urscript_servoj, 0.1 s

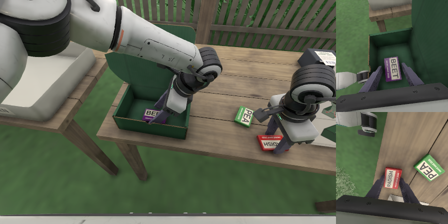R joints 110 64 -126 125 -101 85 -30, 360 -352 818, 0 -28 -96, 100 0 0, 54. L joints 107 -11 -124 75 -74 89 156, 457 45 839, 9 51 -86, 98 -19 0, 71. Torso joints 300. Base. Head 0 53. Camera 145 0 1261, 61 0 -79, 0 -100 0
servoj([1.9266, 1.1155, -2.1930, 2.1804, -1.7597, 1.4794, -0.5167]) # right
rq_move(147) # right
servoj([1.8654, -0.1986, -2.1681, 1.3143, -1.2973, 1.5468, 2.7296]) # left
rq_move(114) # left
set_torso([0.300])
set_base([0.000, 0.000, 0.0000])
set_head([0.0003, 0.9186])

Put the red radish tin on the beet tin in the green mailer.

rq_move(167) # right
servoj([1.9650, -0.1511, -2.1093, 1.3617, -1.2523, 1.6095, 2.7033]) # left
set_base([0.000, 0.000, 0.0001])
set_head([-0.0027, 0.9184])
